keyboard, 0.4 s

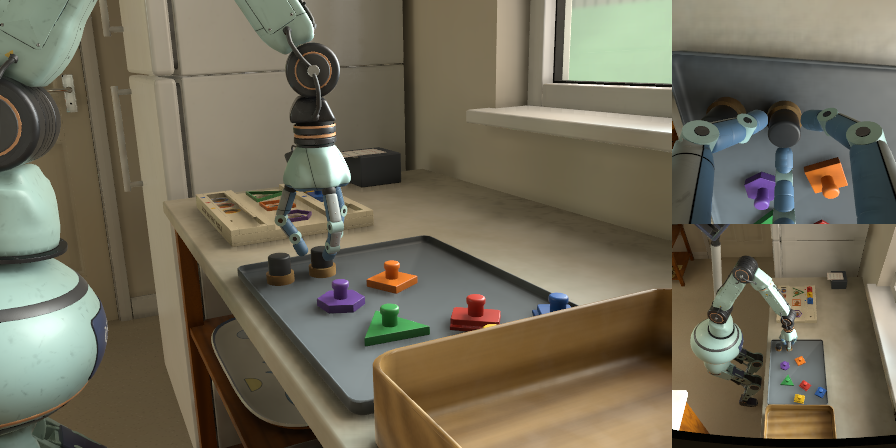R -36 275 908, -1 100 0, 100 1 -7, 37, tips 0 -26 147, 22 13 147, -23 13 146. Base. Camera 321, -1 26 97, 100 5 0

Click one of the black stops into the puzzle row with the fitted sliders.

> f1 x23 thumb 0 8 0 index -6 -4 0 middle 5 -3 0
